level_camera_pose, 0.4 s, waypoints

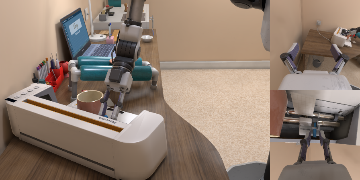R -89 423 722, -27 67 -69, 95 6 -32, 27. L 420 270 291, -100 7 -1, -1 -10 100, 96. Camera 531, -1 43 90, 100 2 0
R478606431473567431595506468027 L605567323400507499499490600096

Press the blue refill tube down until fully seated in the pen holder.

R479602432460567438590541486031
